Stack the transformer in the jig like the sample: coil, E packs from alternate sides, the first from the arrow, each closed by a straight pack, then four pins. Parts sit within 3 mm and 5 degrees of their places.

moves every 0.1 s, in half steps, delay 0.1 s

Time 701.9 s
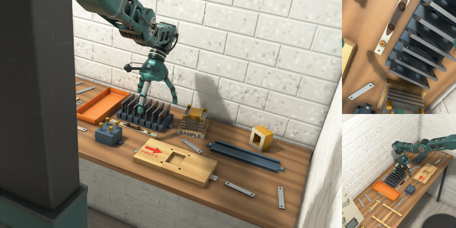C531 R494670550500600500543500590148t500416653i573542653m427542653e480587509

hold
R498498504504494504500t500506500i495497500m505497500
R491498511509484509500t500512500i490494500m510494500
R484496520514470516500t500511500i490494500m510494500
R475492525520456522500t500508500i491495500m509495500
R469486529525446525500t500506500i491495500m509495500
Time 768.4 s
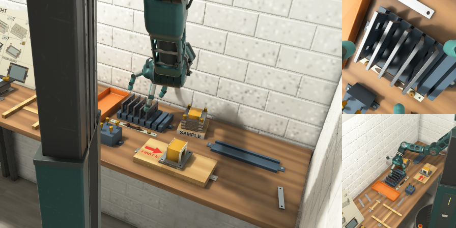C531 R488675565476596511588527460126t500430653i562536653m438536653e505611488

Rt500479493
Rt500479492
R500500500t500482492
Rt500488494
Rt500491496
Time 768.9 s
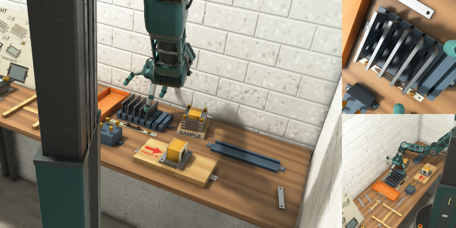C531 R488675565476596511588527460145t500400642i562536653m438536653e505611488

Rt500494497
Rt500494497
Rt500494496
Rt500495496
Rt500495496
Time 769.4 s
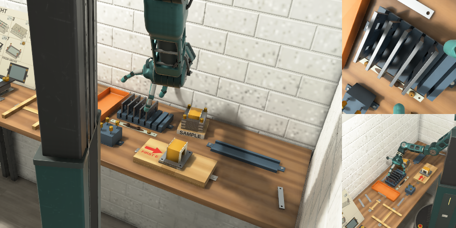C531 R488675565476596511588527460148t500391636i562536653m438536653e505611488

R500502500t500495496
R498514500502500502500t500494496
R496526500t500496497
R498532500
R500530502
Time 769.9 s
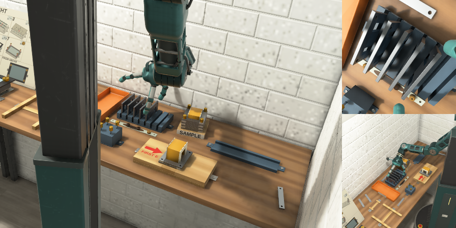C531 R488680565475596511587528460148t500384631i562536653m438536653e505610489

R500530502
R500526500
R500516500
hold
hold
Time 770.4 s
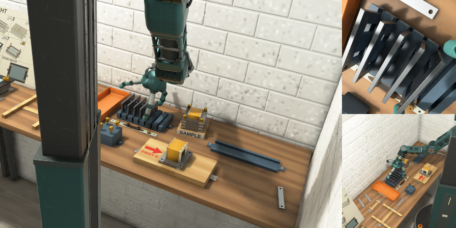C531 R488685565475596512587528460148t500384631i562536653m438536653e506608492

hold
Ri490494501m510494501
hold
Ri491495501m509495501
Ri493496500m508495500
Ri491495500m511494500
hold
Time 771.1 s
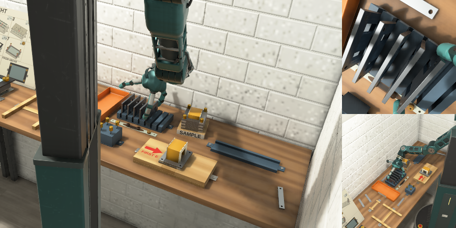C531 R488685565475596512587528460144t500384631i554531653m446531653e506608492

R500500500i491495500
hold
hold
R500480500m509495501
R500460498
R501448488
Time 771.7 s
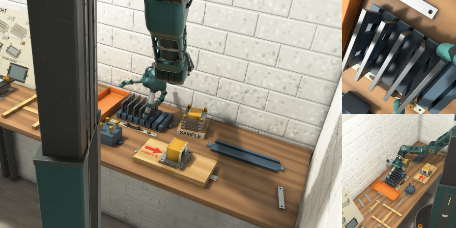C531 R488681565475596512587528460144t500384631i554531653m446531654e506610490

R503448472498500498500
R508456443497500492500
R513464415495498489500
R516474393493498487500
R519478385492500485500
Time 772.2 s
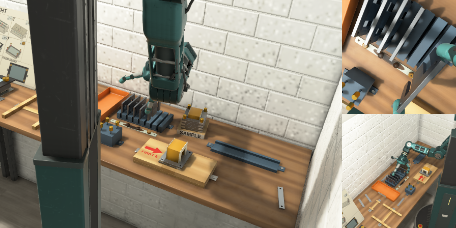C531 R491671549481598509589521460144t500384631i554531653m446531654e503619472

R519486381492500485500
R519490381492500485500
R519496381492500485500
R519504383492498485500
R515516401491498487500
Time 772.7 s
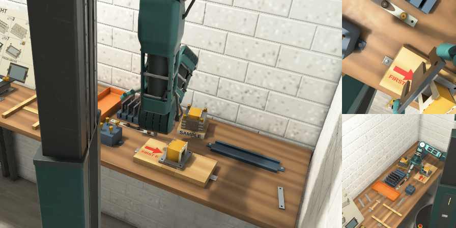C531 R496670515495600502591505459144t500384631i554531653m446531654e497625446

R513526423493500489500
R513532455497500494500
R514534479
R511524495
hold
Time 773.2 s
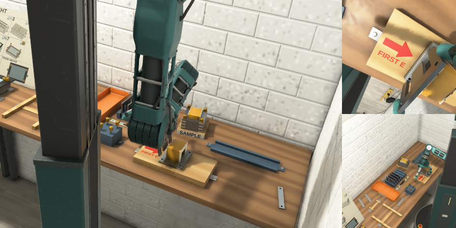C531 R499677506499600500591501459144t500384631i554531653m446531654e494624437

hold
hold
R506506499498500498500
R508514499
R498516502502500504500
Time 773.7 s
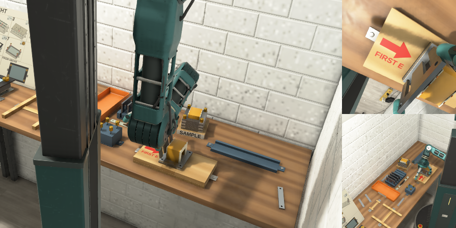C531 R500678506500600499591500459144t500384631i554531653m446531654e494625437

R485512508505500513500
R477512511508502517500
R477518511510502519500
R479524508510500521500
R485528506510500521500
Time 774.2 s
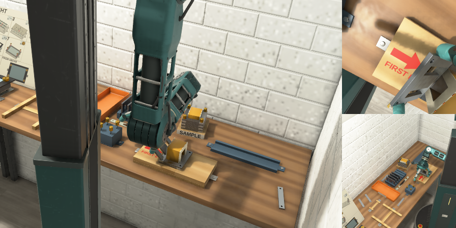C531 R495683508485599506590516459144t500384631i554531653m446531654e494625437

R496526504508500517500
R504520498507500513500
hold
R502502498
hold
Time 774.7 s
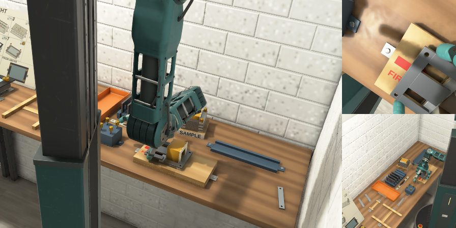C531 R494687509475596510588527460144t500384631i554531653m446531654e494625438

R500500498500500500500
hold
hold
R504498498
R509498495
R511500495500502500500
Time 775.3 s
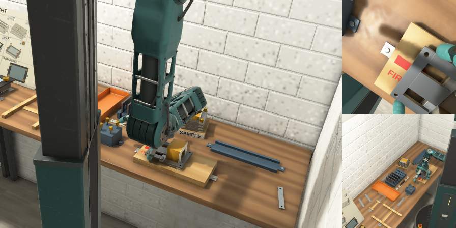C531 R495687508475596510588527460144t500384631i554531653m446531654e494625438

R511500493
R511498493
R511496493
R511494495
R511496495
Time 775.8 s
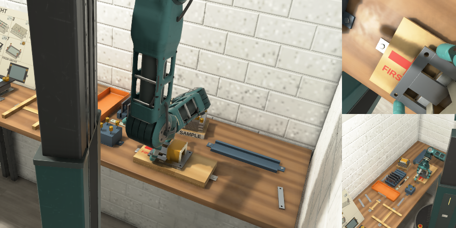C531 R498686507475596511587527459144t500384631i554531653m446531654e493625438

R511498495
R511498495
R511498495
R511498495
R513500495
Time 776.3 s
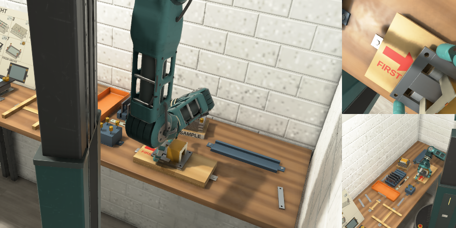C531 R500686506475596511587527459144t500384631i554531653m446531654e493625439

R513500495
R511498495
R511498495
R511498495
R511500495
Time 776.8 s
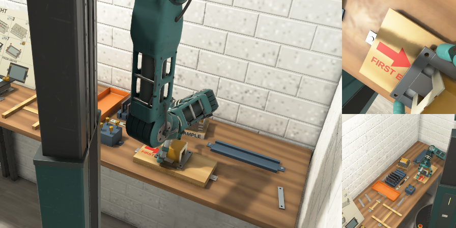C531 R503686504475596511587527459144t500384631i554531653m446531654e494625439

R511500495
R513502495
R513502495
R509502495
hold
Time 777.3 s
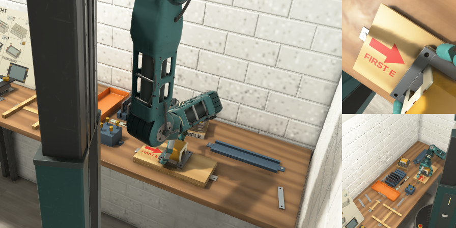C531 R506687503475596511587527459144t500384631i554531653m446531654e494625440

hold
hold
Rt500509508i507504500m493504500
Rt500515512i509505499m491505499
Rt500515512i510506498m489506498
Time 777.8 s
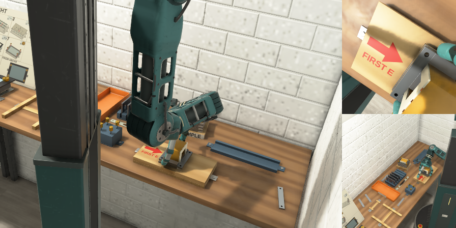C531 R506687503475596511587527459146t500393639i559534653m441534654e494625440

Rt500516510i506503499m495503499
Rt500513507i501500500m500500499
Rt500511505m502499500
Rt500508503i498499500m502499500
Rt500506502
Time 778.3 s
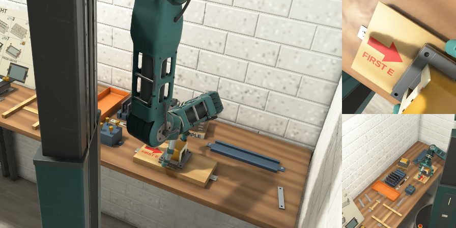C531 R506687503475596510587527459138t500413650i563536652m438536652e494625440

Rt500505501
Rt500505501
Rt500505501
Rt500506501
R500498500t500505500i498499500m502499500
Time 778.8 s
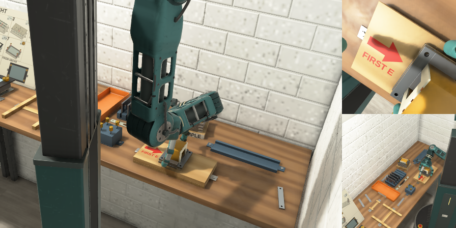C531 R506687503475596510587527459130t500423652i562536652m438536653e494625440

R502478500500496500500t500507500
R508456499500492498500t500506500
R520438498507492493500
R533434496513494487500t500503501i494497501m506497501
R545442491522500480500t500501500i500500501m501500500
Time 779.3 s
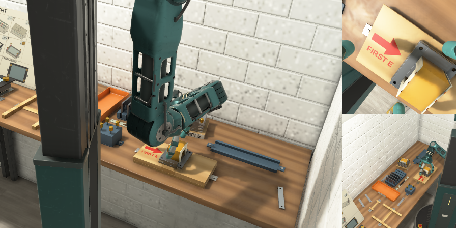C531 R510675503479597514590524465121t500430653i559534652m441534653e493625440

R558452488529506473500t500501500i498499500m503499500
R570464486532502461500i502501500m498501500
R578472485530492449500m498501500
R578480485521480440500i502501500
R570488484511472437500
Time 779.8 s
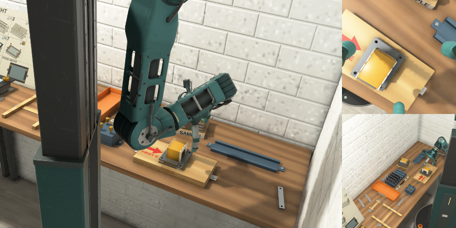C531 R532665499518590540597492475121t500431653i559534653m441534653e486624435

R562494485501464436500
R554498486493458437500
R548500487485454440500
R544502487478452445500
R544502489473450451500
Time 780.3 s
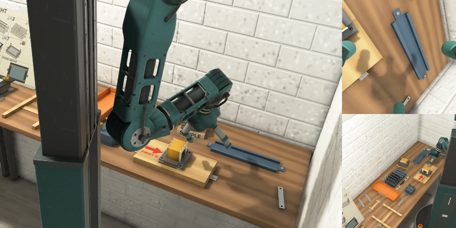C531 R545665496543578545584447512121t500431653i560534653m441534653e483623432

R542502489469448454500
R542504487464446458500
R542506485460446461500
R544506483457446469500
R546506483453448475500
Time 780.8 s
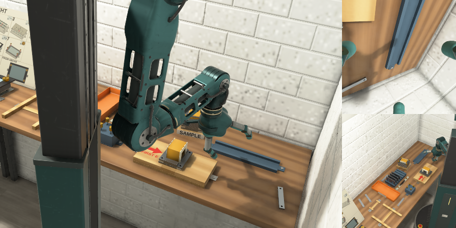C531 R556666492549575544542435564121t500431653i560534653m441534653e487624435

R551508479449450484500
R557512478445450492500
R563516473443454504500
R570520468442458516500
R577526462447464528500
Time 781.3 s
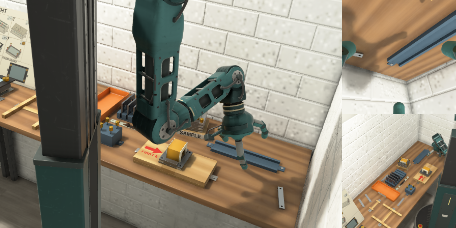C531 R571670485535591523504474597121t500431653i560534653m441534653e502624447

R577532456451472539500
R572534454463480544500
R561534457473486541500
R551540455487478527500
R543546457497466510500
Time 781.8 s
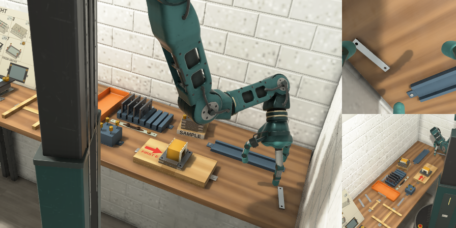C531 R588679473500600498486502599121t500431653i560534653m440534653e527617460

R528546467504468500500
R514538479504478498500
R505524492502488498500
hold
hold
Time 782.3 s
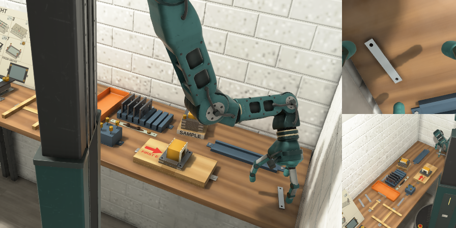C531 R592687468500600500468500595121t500431653i560534653m440534653e528617457

R500500500
R498502498
R492516495
R485532494
R486540496
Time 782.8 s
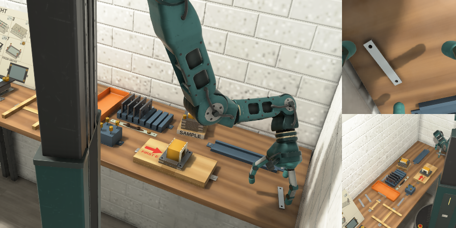C531 R590691467500600500468500595121t500431653i560534653m440534653e527618457

R494538499
R500524500
hold
hold
hold
Rt500510500m508495500
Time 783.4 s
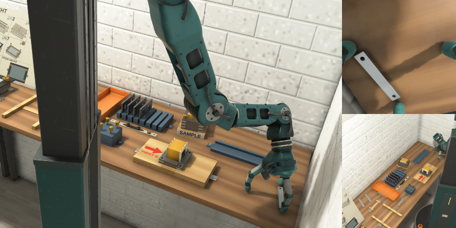C531 R590695467500600500468500595121t500431653i560534653m440534653e528617457

Rt500511500m514492501
Rt500510500m513492501
Rt500507499m511494499
Rm511494499
Rm512493499
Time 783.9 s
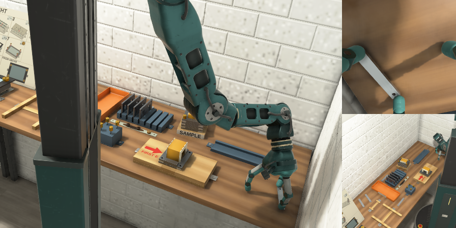C531 R590695468500600500468500595103t500442652i560534653m455526653e527617457

Rt500508499m514492498
R500500500498500500500t500512499m514492498
Rt500517499m514492498
Rt500521499
Rt500522499
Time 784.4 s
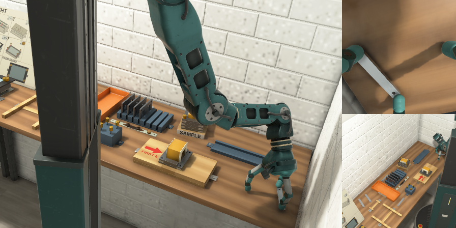C531 R590695467500600500468500595103t500443652i560534653m454527653e528617457

Rt500523498m514492498
R500498500
R498486502500508500500
R491472505500520500500
R479468510500540500500
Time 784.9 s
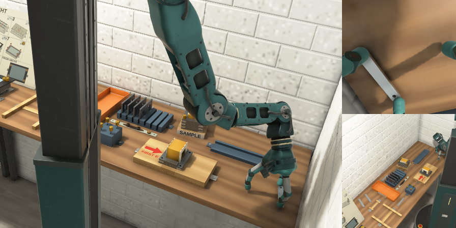C531 R589693468500600500475500597103t500448653i560534653m450529653e527617457

R466470512500556500500
R460474516504564496500
R460480516511562489500
R458484513521556476500
R456486513530550467500
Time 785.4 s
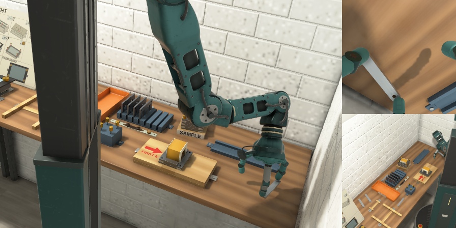C531 R580686472511599506526491596103t500448653i560534653m450529653e520620455

R454486511534554468500
R458486511535560474500
R462488514536566484500
R466490514535568492500
R468490513534570500500
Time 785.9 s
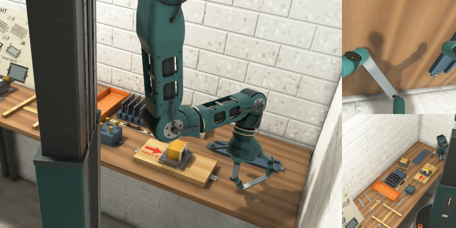C531 R570683476539590521566457562103t500448653i560534653m450529653e500625445

R468492513532570506500
R468492513529570511500
R468490513528570517500
R468490513526570523500
R468492513521568528500
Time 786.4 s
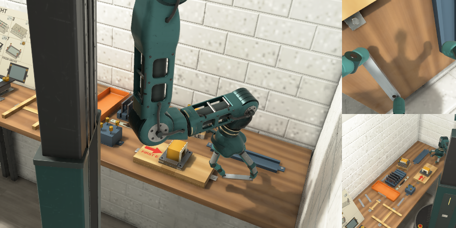C531 R562680479541589518591459498103t500448653i560534653m450529653e494625441

R466492514516566534500
R466490516514564538500
R462490518507564543500
R458492519499562546500
R455492521493562542500
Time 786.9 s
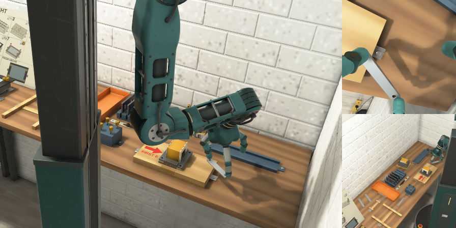C531 R551678483515599508582492443103t500448653i560534653m450529653e496625443

R453492523490564535500
R451494521494570521500
R452498519497574510500
R456502515500572502500
R460506512500566500500
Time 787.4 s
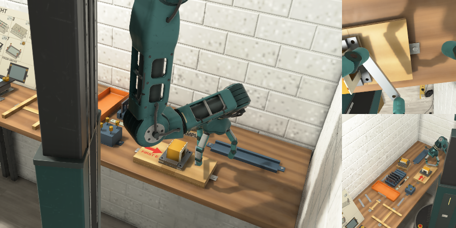C531 R539678489499600500533500406103t500448653i560534653m450529653e489624438

R469516511500546498500
R479524510502524498500
R489518505502510500500
R496508502
hold
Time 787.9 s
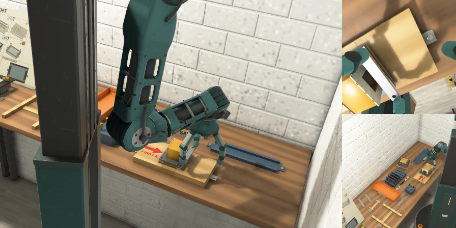C531 R534681490500600500510500401103t500448653i560534653m450529653e483623433

hold
R496512504500496500500
R491526509500494502500
R491526509
R493518505
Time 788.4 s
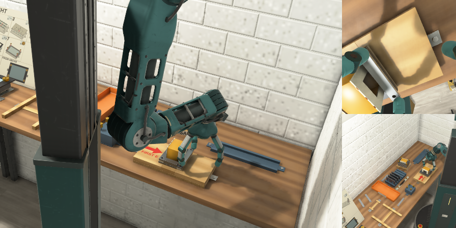C531 R532685492499600500513500401103t500448653i560534653m450529653e484623433

hold
hold
R498502498
hold
Rt500488500m492505500
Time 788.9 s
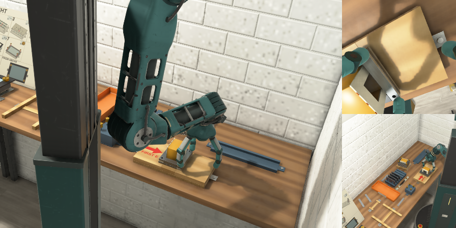C531 R532686492499600500513500401103t500448653i560534653m450529653e484623433

Rt500480498m489507499
R500500500t500479497m485509497
Rt500484497m489507498
Rt500495501m496502500
Rt500500502m501499501
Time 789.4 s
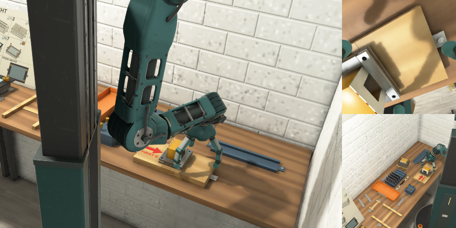C531 R532686492499600500513500401129t500425651i560534653m435537652e484623433

Rt500504502m503498501
Rt500504501
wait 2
R500474500
R500446500
R500422500
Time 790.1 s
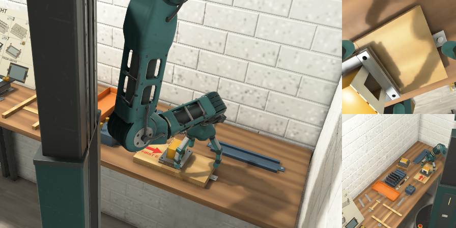C531 R532683492499600500513500401125t500429653i560534653m438536652e484623432

R500414500
R500422500
R500440500
R502468500
hold
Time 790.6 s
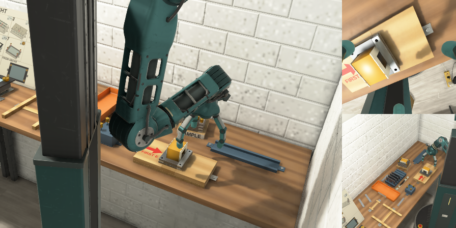C531 R532664492499600500513501401125t500429653i560534653m438536652e485624434

R500500500
hold
hold
R500500500 B495500494
B486500485
B474501472
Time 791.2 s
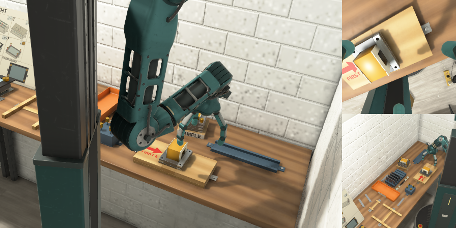C531 R532664491499600500512500401125t500429653i560534653m438536652e483624434

R494498499 B464501461
B454502452
B447503444
B440503437
B436504433
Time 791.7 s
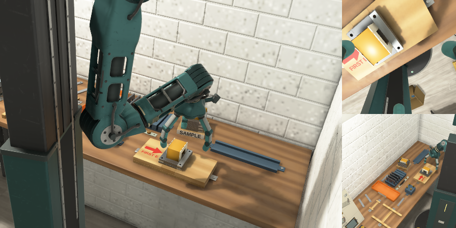C531 R514664483499600501493500400125t500429653i560534653m438536652e457624435

R500500500 B432504428
B430505425
B429505426
B431505427
B434504432
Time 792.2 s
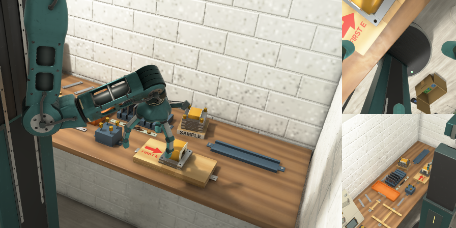C531 R487664476499600501467501406125t500429653i560534653m438536652e420624446

B439504437
B445503443
B453503450
R504500500 B462502460
B472502471
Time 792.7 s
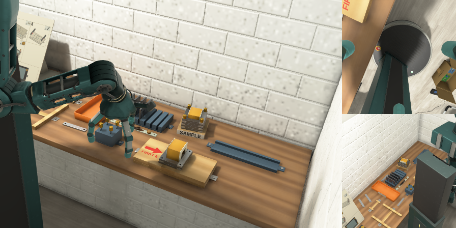C531 R466664477500600501449500414125t500429653i560534653m438536652e394624460

B482501483
R504502498
B499501502
B501501510
B500501517
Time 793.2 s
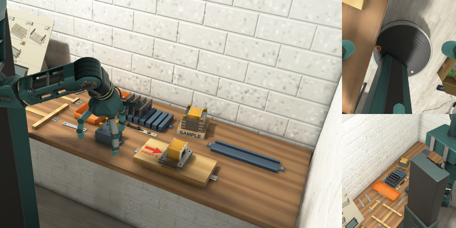C531 R463664478499600501447500415125t500429653i560534653m438536652e391624463

B500501526
B500501534
B500501542
R502500500 B500501549
B500501556
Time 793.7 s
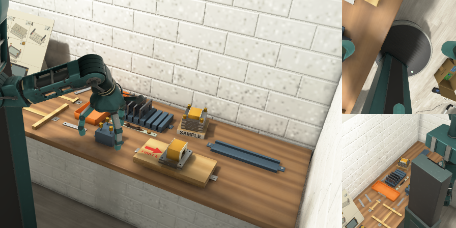C531 R462664488499600501459500409125t500429653i560534653m438536652e392624464

B500501562
B499501567
R498500502 B499501572
B499501576
B500501580
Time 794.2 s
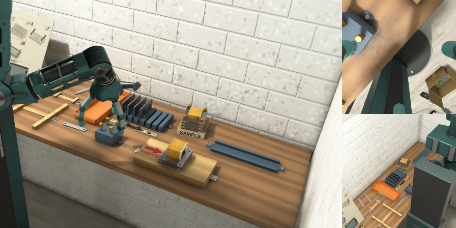C531 R457664506499600500482500402125t500429653i560534653m438536652e396624465

B500501583
B500501585
B499501586
B499501587
B499501588
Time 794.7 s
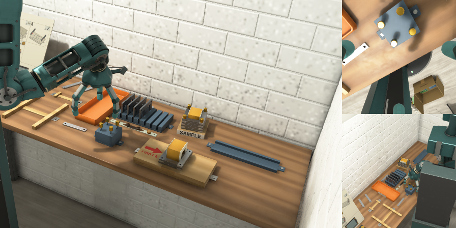C531 R445664525499600500513500401125t500429653i560534653m438536652e399624467

B499501586
B499501585
B499501582
B499502579
B499502575
